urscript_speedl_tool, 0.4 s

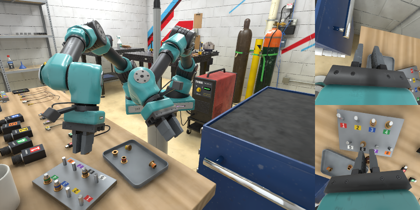R -204 289 414, -8 93 -35, -98 0 21, 13. L 45 265 452, 51 62 -59, -72 -6 -69, 25. Camera 1250, 0 37 93, 100 0 0

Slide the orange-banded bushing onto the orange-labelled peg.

speedl(in_tool([0.035, 0.059, 0.041, -0.01, 0.01, 0.03]), a=5) # right
rq_move(255) # right
speedl(in_tool([-0.110, 0.119, 0.019, 0.00, 0.00, 0.00]), a=5) # left
rq_move(188) # left
